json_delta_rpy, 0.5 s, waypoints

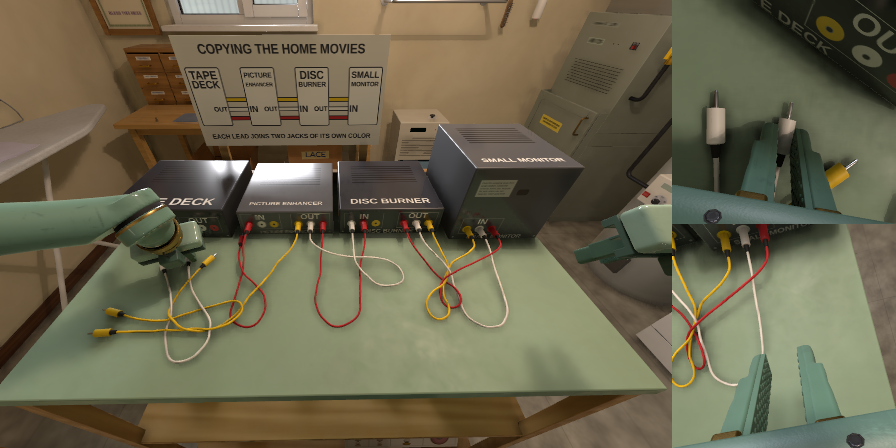R 427 -378 174, 45 -1 -89, 0 -100 1, 22. L 559 333 17, 40 17 -90, 39 -92 0, 12. Base. Head 0 41. Camera 179 0 452, 75 0 -66, 0 -100 0

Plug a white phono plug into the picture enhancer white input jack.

{"right": {"position": {"x": 0.0, "y": -0.1, "z": -0.1}}, "left": {"position": {"x": 0.4, "y": -1.2, "z": 19.0}, "grip": 0.00}}
